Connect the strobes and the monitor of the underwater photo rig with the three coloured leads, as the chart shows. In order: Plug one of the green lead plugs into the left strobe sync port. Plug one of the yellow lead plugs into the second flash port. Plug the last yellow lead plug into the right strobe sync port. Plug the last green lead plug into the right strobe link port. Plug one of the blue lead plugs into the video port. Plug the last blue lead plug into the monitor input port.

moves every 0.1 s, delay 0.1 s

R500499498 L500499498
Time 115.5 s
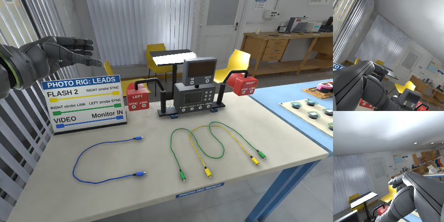C536 R596506309453537580571462560081t513490603i518589604m503590605r489590602l476588586e621546205 L464522326585521549546518413081t513510603i518411604m503411605r489410602l476412586e387568260 E488535

R500498498 L500498498
R500494498e500495500 L500494498e500495500
R499488499e500488500 L499488499e500489500
R499481499e500481500 L499481499e500482499
R499475498e500475500 L499475499e500476500
R500469498e500471501 L500469498e500471501
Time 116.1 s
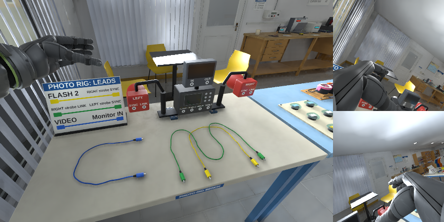C536 R596505309453537580571462560081t513490603i518589604m503590605r489590602l476588586e621546205 L464522326585521549546518413081t513510603i518411604m503411605r489410602l476412586e387568260 E488535

R500466498e500470502 L500466498e501469502
R500469498e500472502 L500469498e501471502
R499471498e501474502 L499472499e501474501
R499473499e500474500 L499473499e500474500
R499474499e500475500 L499474498e500475500
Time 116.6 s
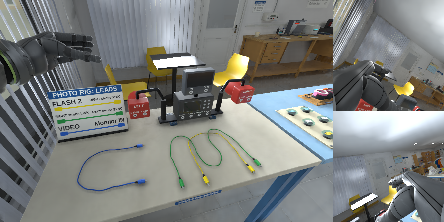C536 R596504309453537580571462560081t513490603i518589604m503590605r489590602l476588586e622545206 L464520326585521549546518413081t513510603i518411604m503411605r489410602l476412586e387567260 E488535

R499477498e500477499 L500476498e500477499
R500475498e500476499 L500475498e500476499
R500472498e500473500 L500472498e500472500
R500471498e500473500 L500472498e500473500
R499473498e500474500 L499474498e500474500
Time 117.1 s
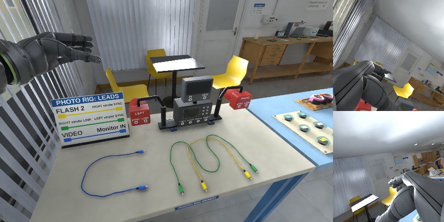C536 R596504309453537580571462560081t513490603i518589604m503590605r489590602l476588586e622544206 L464520326585521549546518413081t513510603i518411604m503411605r489410602l476412586e387566260 E488535

R499475498e500476500 L499475498e500476499
R499475499e500475500 L499475499e500475499
R500473499e500474500 L500473499e500474500
R500473498e500474500 L500473499e500474500
R500473498e500474499 L500473498e500474500
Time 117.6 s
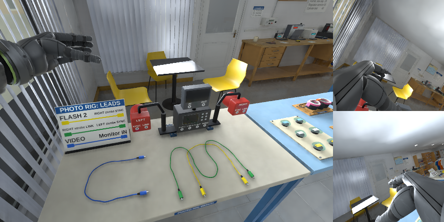C536 R596504309453537580571462560081t513490603i518589604m503590605r489590602l476588586e622545206 L464520326585521549546518413081t513510603i518411604m503411605r489410602l476412586e387567260 E488535

R499474498e500474499 L499473498e500474499
R499473498e500473499 L499473498e499473499
R499474498e500474499 L499474498e499474499
R499477498e499476498 L500478498e499476498
R500483498e499482497 L500484498e499482498
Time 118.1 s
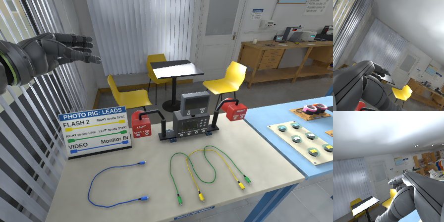C536 R596504309453537580571462560081t513490603i518589604m503590605r489590602l476588586e622545205 L464521326585521549546518413081t513510603i518411604m503411605r489410602l476412586e387567260 E488535

R500490498
hold
hold
hold
E499507
L499498498 E494526
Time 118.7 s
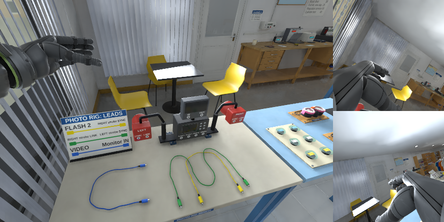C536 R596505309453537580571462560081t513490603i518589604m503590605r489590602l476588586e621546205 L464522326585521549546518413081t513510603i518411604m503411605r489410602l476412586e387567260 E488535

E489550
E486561
E489551
hold
hold
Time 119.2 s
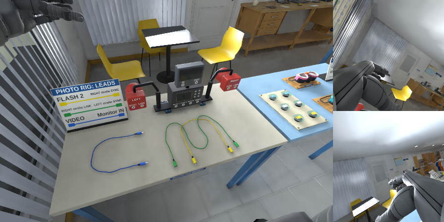C549 R592499316449537577568462563081t513490603i518589604m503590605r489590602l476588586e622539213 L458515326582521554551518416081t513510603i518411604m503411605r489410602l476412586e385561256 E485548

hold
hold
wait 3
Lm500502500
Li498500500m500517498r500511501l500503502
Li496500500m500540486r500539494l501520506
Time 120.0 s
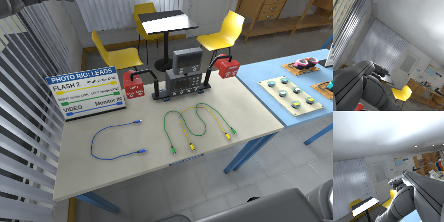C551 R591498317448537577567462564081t513490603i518589604m503590605r489590602l476588586e622539214 L458515326582521554551518416081t513510603i517411604m503416605r489413603l476413586e385560255 E485550

Li496500500m501547466r501551474l505547495
Li497500500m502532462r502540458l506551470
Lm501513473r502518462l504531461
Lr500503479l501507471
Lr501500493l500500490
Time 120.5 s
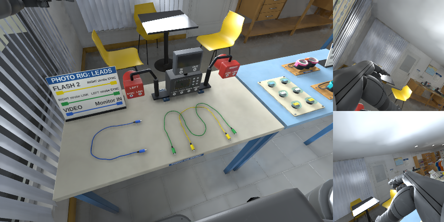C551 R591498317448537577567462564081t513490603i518589604m503590605r489590602l476588586e622539214 L458515326582521554551518416060t513511603i513411604m505463565r491466560l482469557e385560255 E485550

Lm500500499r500500498l501500498
Lr500500499l500500498 B503497500
Lr500500499l500500498 B509489501
B518478503
Ll500500499 B526468504
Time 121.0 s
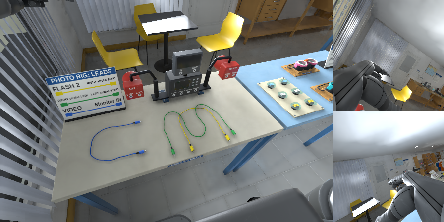C550 R591497317448537577567462563081t513490603i518589604m503590605r489590602l476588586e623539215 L458514326582520554551518416061t513511603i513411604m505464563r492466556l482468551e385560256 E485550

B533461504
B538455505
B541452505
B542451506
B540453505
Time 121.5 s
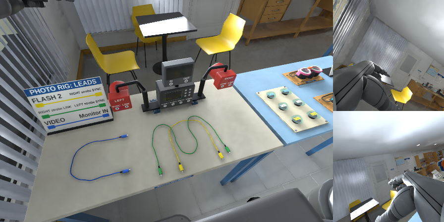C551 R591498317448537577567462564081t513490603i518589604m503590605r489590602l476588586e622539214 L458515326582521554551518416061t513511603i513411604m505464563r492466556l482468550e384560255 E485550

B537457505
B532463504
B525470503
B516480502
B508490501
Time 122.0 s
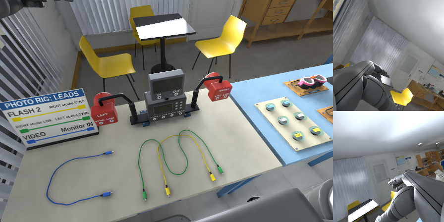C551 R591498316448537577567463564081t513490603i518589604m503590605r489590602l476588586e621539212 L457515326582521554551518416061t513511603i513411604m505464563r492466556l482468550e383560253 E485550

hold
hold
hold
hold
hold
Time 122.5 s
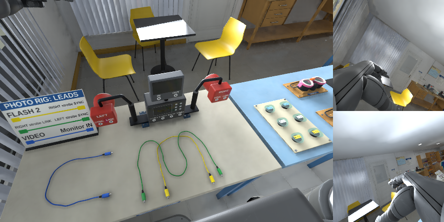C551 R591498317448537577567462563081t513490603i518589604m503590605r489590602l476588586e623539215 L458514326582520554551518416061t513511603i513411604m505464563r492466556l482468550e385560256 E485550

hold
hold
hold
hold
hold
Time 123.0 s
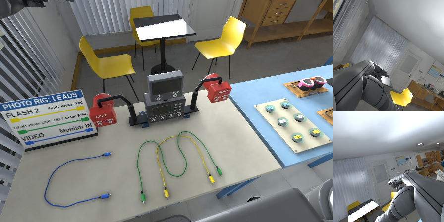C551 R591498316448537577567462563081t513490603i518589604m503590605r489590602l476588586e622539214 L458515326582521554551518416061t513511603i513411604m505464563r492466556l482468550e385560255 E485550

hold
hold
L501508497500501501500t500498500i500501500
L503519493501502503500t500493501i500506501
L505536489501505506500t500488501i500512501
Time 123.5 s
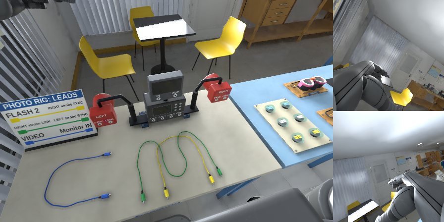C551 R591498317448537577567462564081t513490603i518589604m503590605r489590602l476588586e622539214 L458517326582521553550519416056t513508604i513414604m505464563r492466556l482468550e384562254 E485550

L507550486501508510500t500485501i500515501
L509560485501511512500t500487500i500514500
L510565484500513514500t500488500i500513500e489517465
L511565484500515515500t500487500i500512500
L510564484499517516500t500496500i500504500m500500499
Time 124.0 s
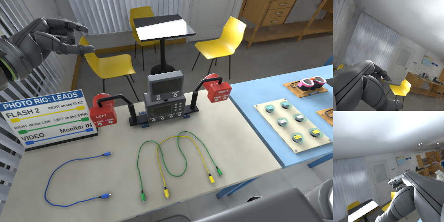C551 R591498317448537577567462564081t513490603i518589604m503590605r489590602l476588586e622539214 L462541320584535542533527410025t513487605i513436605m505464563r492466556l482468550e380570242 E485550

L510564485499518516500t501486498i501512498m500500498r500500498l501499499
L509563485498518516500t499500500i500503500m501500500r500501500l500499500
L509562486497519516500t499497500m500500501r500500501
L508561486496520515500t500493499i500507499m500499500r500499500l500500499
L508560486496521515500t500499500i499500500m500499500r500499500l501500500
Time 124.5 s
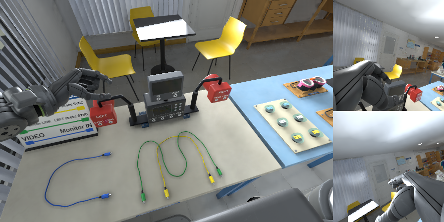C551 R591498317448537577567462564081t513490603i518589604m503590605r489590602l476588586e622539214 L466569314582555518502528404014t512479604i513443605m505464562r492466555l482467550e378572234 E485550

L508560486496522514500
L508559486495523513500m500500501l500500501
L508559486495523512500
L508559486495524512500
L508559486495525511500i500499500
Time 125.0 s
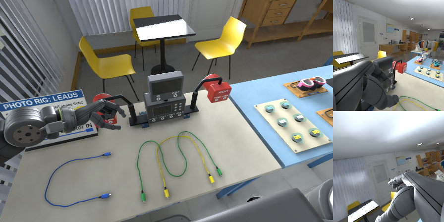C551 R591498317448537577567462564081t513490603i518589604m503590605r489590602l476588586e622539214 L469594308572569489467519407015t512480604i512442605m505463563r492466555l482467550e380576236 E485550

L508559486494526510500
L507559486494526508500
L507558486495526507500e518523521
L507558485495527506500e520522522
L507558485495527505500
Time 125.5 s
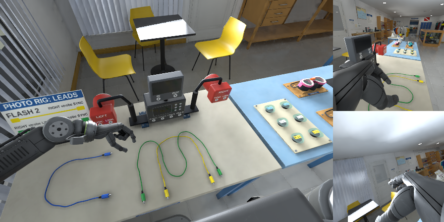C551 R591498317448537577567462564081t513490603i518589604m503590605r489590602l476588586e622539214 L472619301554574459434507425016t512480604i513441605m505463563r492466555l482467550e387585244 E485550

L506558484496527504500
L506559484496527503500
L506559483497527502500
L506557482498526501500
L506554482498523500500
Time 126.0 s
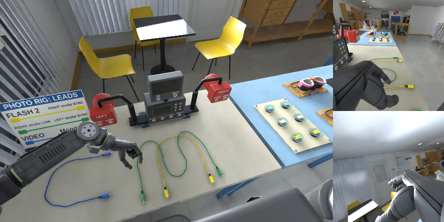C551 R591498317448537577567462564081t513490603i518589604m503590605r489590602l476588586e622539214 L474642295533573440412501453016t512480604i513441605m505463563r492466555l482467550e396594251 E485550

L505544484499517500500
L504533488500511500500e517511508
L502519492
hold
hold
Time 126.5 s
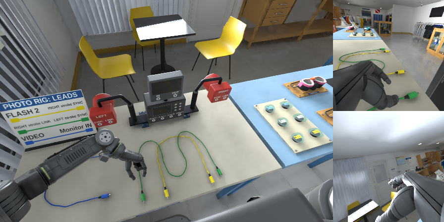C551 R591498316448537577567462564081t513490603i518589604m503590605r489590602l476588586e622539214 L475657290521572433404501471016t512480604i513441605m505463563r492466555l482467550e406601256 E485550

L499500499
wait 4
L499499498
hold
hold
hold
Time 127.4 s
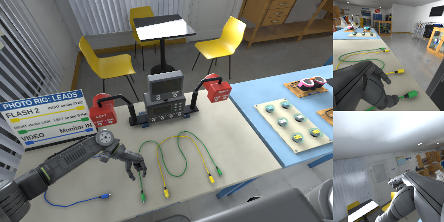C551 R591498317448537577567462564081t513490603i518589604m503590605r489590602l476588586e622539214 L475657289520572433404500471016t512480604i513441605m505463563r492466555l482467550e406601256 E485550

L502503488t500501500
L505507477
L508516466500501500500
L509523462500502501500
L507525469
L505523478
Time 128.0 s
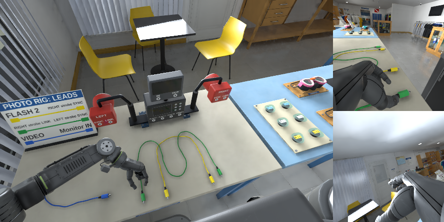C551 R591498316448537577567462564081t513490603i518589604m503590605r489590602l476588586e622539214 L477662281520572433404500472016t512481604i513441605m505463563r492466555l482467550e404603251 E485550

L503518488
L501513494
L500507497
hold
Li500499500
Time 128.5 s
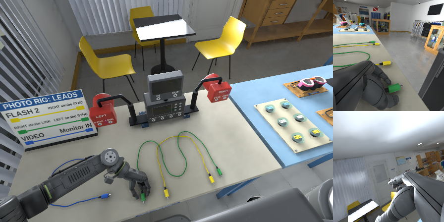C551 R591498317448537577567462564081t513490603i518589604m503590605r489590602l476588586e622539214 L478669275519572433404499473016t513481604i513441605m505463563r492466555l482467550e406607248 E485550

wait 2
L500500498500501500500t499496500i499503500
L501499498500502500500
Lt499496500
Lt499496500i500504500
Lt500496500i501504500
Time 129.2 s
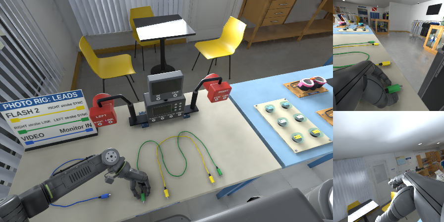C551 R591498317448537577567462564081t513490603i518589604m503590605r489590602l476588586e622539214 L479669275517572433403499474011t513477604i512443605m505463563r492466555l482467550e406607249 E485550

Lt500496500i501504500
Lt499496500i500504500
Lt500496500i500504500
Lt499496500i500504500
Lt500496499i501504499m500500499
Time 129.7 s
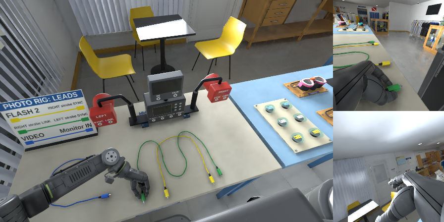C551 R591498317448537577567462564081t513490603i518589604m503590605r489590602l476588586e622539214 L479669275517572433403499474005t513473605i513448606m505463563r492466555l482467550e406607249 E485550

Lt501488496i502511496m500500497r500500498l500500498
L499500499t502481492i503518492l501500498
Lt501486495i502513495m500500497r500500498
Lt500492497i501507497m500500497r500500498l501500498
Li501507498r500500498
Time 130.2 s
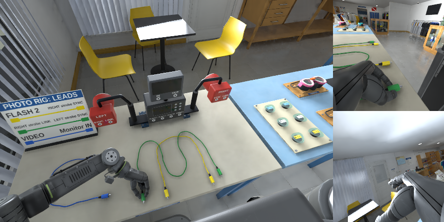C551 R591498317448537577567462564081t513490603i518589604m503590605r489590602l476588586e622539214 L479669275517572433403499474003t513471604i513449605m505463559r492466553l483467548e406607249 E485550

Lm500500497r500500498l500500498
L499495500500499500500r500500498l500500498
L498487501499498501500
L495480504497492504500t501493498m500500498r500500498l500500498e486487499
L490476507494484509500e479482497
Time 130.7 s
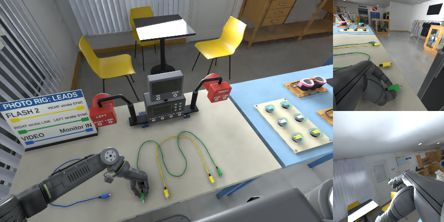C551 R591498317448537577567462564081t513490603i518589604m503590605r489590602l476588586e622539214 L478666275518572433404498473003t513471604i513448605m505463556r492466550l482467545e406606249 E485550

L485477511491475512500m500500498r500500498l500499498
L481480514490469514500t501491497i502511496m500499498r500499498
L479484516491466513500t501489496i502512495
L479487516492464512500t501486495i502514494l500499499
L478489516493463511500t502484494i503515494r499499499
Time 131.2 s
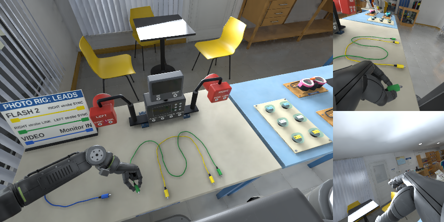C551 R591498317448537577567462564081t513490603i518589604m503590605r489590602l476588586e622539214 L472658281531568434423478441003t513472604i513449605m505462553r492465548l482466543e396598245 E485550

L477490516494462509500t502482493i503517493
L477491516496462507500t502481493
L477492516497461506500i503518493r500499500
L477492516498461504500t502484494i503515494
L476492516499461502500t502487495i501513495
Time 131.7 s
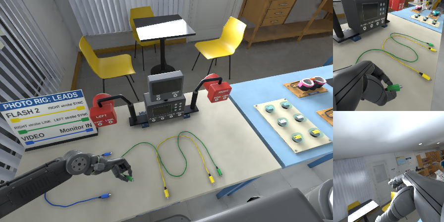C551 R591498317448537577567462564081t513490603i518589604m503590605r489590602l476588586e622539214 L463654290557569456473464410002t512471604i516449605m505462553r491464547l482465542e386590235 E485550

L476493516500461500500t504485495i500516494
L477494515500460498500t504483494i501517493
L478494515501460496500t504482493i503518493
L478494515501461494500
L478494515501461492500
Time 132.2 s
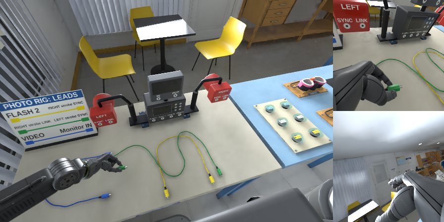C551 R591498317448537577567462564081t513490603i518589604m503590605r489590602l476588586e622539214 L455652297573568489520464409003t513471604i515449605m505462553r491464547l482465542e383589226 E485550

L478494516500461491500
L478495516499461489500e510518477
L479496516499462488500i499519491e513520481
L480496516498462487500e515522484
L480496516497462486500t505483493i496519491
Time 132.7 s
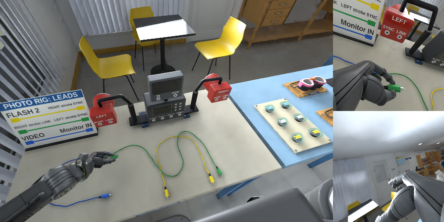C551 R591498317448537577567462564081t513490603i518589604m503590605r489590602l476588586e622539214 L445649306576556533561456434000t510469603i526454604m505462553r491464547l482465542e387597214 E485550

L481495517495463484500t505484494i491511495
L481495517494464483500
L482495518493465482500t507485494i497516492
L483495519491465481500
L483495521490467480500
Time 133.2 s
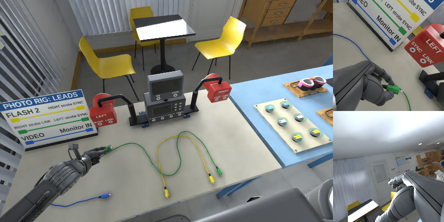C551 R591498317448537577567462564081t513490603i518589604m503590605r489590602l476588586e622539214 L437646315562543565572435474000t507468603i520451605m505462553r491464547l482465542e395606213 E485550

L484494522488468479500e527525517
L485494524487470479500
L485494526486472480500
L487495526488477483500
L489496525492484488500
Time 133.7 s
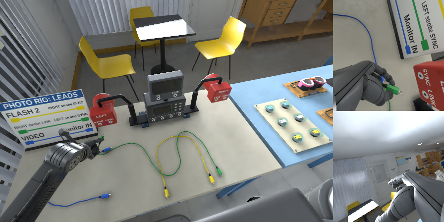C551 R591498317448537577567462563081t513490603i518589604m503590605r489590602l476588586e622538214 L431643325545540580554417512000t506468602i520452604m505462553r491464547l482465542e403613220 E485550

L492497519495491493500
L495498511
Lt507487495i496513494
Lt506493498i495507497
Lt507496499i496505498
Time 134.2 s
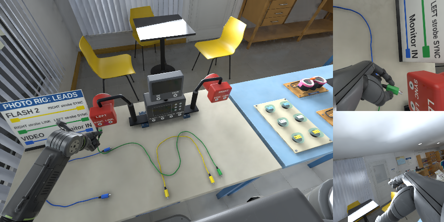C551 R591498317448537577567462564081t513490603i518589604m503590605r489590602l476588586e622539214 L428643331539542582545414523001t506469603i516450605m505462553r491464547l482465542e407615228 E485550

Lt506495499i499507498
Lt503494498
Lt500493498
hold
L499500501499500499500
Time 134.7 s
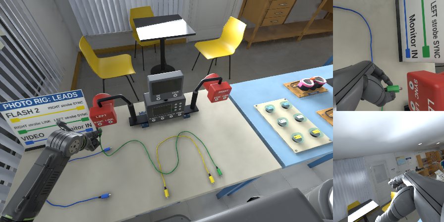C551 R591498317448537577567462564081t513490603i518589604m503590605r489590602l476588586e622539214 L428643331539542582545414522003t509471603i514449605m505462553r491464547l482465542e407615228 E485550

L498500505497499498500
L497500510495498498500
L496500513493497498500
L496500513493498498500
L496500510
